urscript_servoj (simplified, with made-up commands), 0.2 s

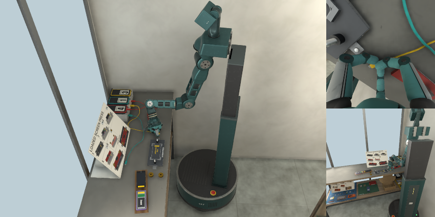R joints -21 10 89 42 -107 89, 366 185 -3, -5 0 -100, 54 -84 -3, 7, tips 0 -15 136, -4 -2 129, -14 8 136. Torso joints 772. Base. Camera -140 1567 1646, 22 -69 -69, -96 -26 -5
servoj([-0.3583, 0.1775, 1.5589, 0.7358, -1.8657, 1.5498])
rq_move(243)
set_thumb([0.000, -0.015, 0.136])
set_index([-0.004, -0.002, 0.129])
set_middle([-0.014, 0.008, 0.136])
set_torso([0.772])
set_base([0.000, 0.000, 0.0000])

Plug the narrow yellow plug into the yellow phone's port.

servoj([-0.3603, 0.1742, 1.5540, 0.7342, -1.8550, 1.5521])
rq_move(251)
set_thumb([0.000, -0.010, 0.136])
set_index([0.004, 0.003, 0.136])
set_middle([-0.013, 0.007, 0.136])
set_base([0.000, 0.000, -0.0001])
